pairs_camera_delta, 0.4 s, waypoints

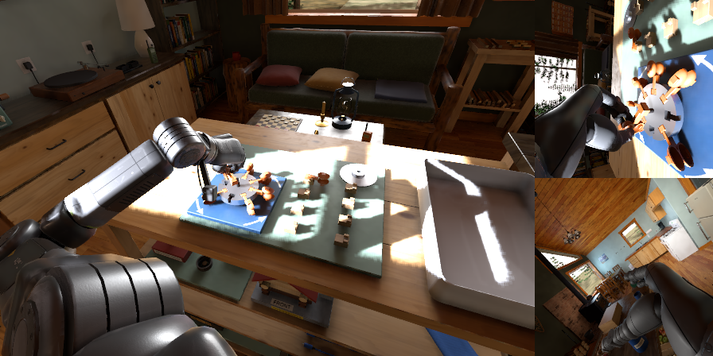R 490 12 -150, 73 -39 56, 67 24 -70, 96, tips 15 -12 123, 21 106 124, 4 106 125, -13 107 122, -28 104 102. L -107 -24 675, -24 31 92, -88 34 -34, 8, tips 15 -35 124, 23 -58 125, 7 -58 125, -10 -43 56, -22 -41 51. Base. Head 49 38. Camera 533, -4 -77 -64

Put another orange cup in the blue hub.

R: position x=+0 y=+0 z=+0 | L: position x=-48 y=-4 z=+41 rotation rx=-0.7 ry=-26.6 rz=-20.6 grip=-8 thumb thumb_x=+2 thumb_y=-18 thumb_z=-7 index index_x=-2 index_y=+9 index_z=-3 middle middle_x=-1 middle_y=+9 middle_z=-4 ring ring_x=+0 ring_y=+1 ring_z=+0 little little_x=+1 little_y=+1 little_z=+1 | base forward=+0 left=+0 turn_left=+0.0 | head pan=-0.1 tilt=+0.0
